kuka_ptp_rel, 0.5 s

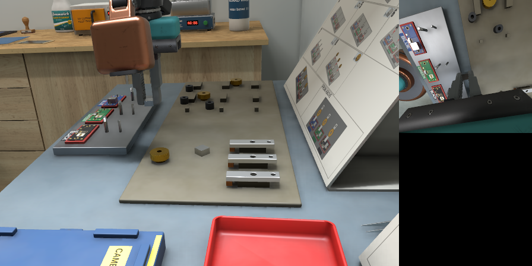R joints 3 11 94 0 75 101, 763 -35 56, 0 0 -100, 97 -23 0, 14. Camera 769 -625 230, 11 92 -38, 99 -14 -5

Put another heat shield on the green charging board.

PTP_REL {A1 -1.45, A2 -5.60, A3 8.15, A4 0.16, A5 -2.18, A6 1.95}
GRIP(10.6)
